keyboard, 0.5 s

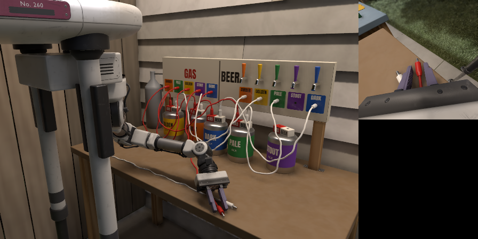R 127 523 793, 19 56 -80, -97 -1 -24, 28. Base. Camera 539, 0 27 96, 100 1 0

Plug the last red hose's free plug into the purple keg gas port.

> x25
